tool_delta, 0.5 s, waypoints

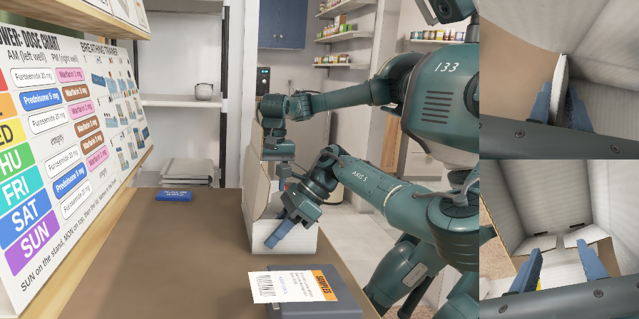R 90 299 918, 0 100 0, -100 0 -8, 50. L 75 347 707, -61 79 -5, -7 1 100, 21. Base. Camera 387, 1 24 97, 100 -3 0

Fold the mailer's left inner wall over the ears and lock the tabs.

R499499507501500499501 L498498505500501500490 B500500500
